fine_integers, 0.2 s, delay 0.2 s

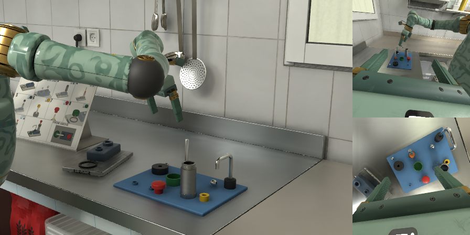R 465 -372 227, 32 -9 -94, -29 -96 -1, 110. L 417 80 351, -5 -100 -7, -99 6 -12, 110. Base. Camera -638 -1153 546, 80 54 -24, 56 -83 1
46481,-37239,22706,30220,-4522,5186,11000,41678,8029,35066,11573,-13738,12250,11000,0,0,0

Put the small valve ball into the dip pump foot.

46720,-37092,22344,30204,-4509,5151,7000,41550,8427,35037,11572,-13737,12249,11000,-1,-24,-2
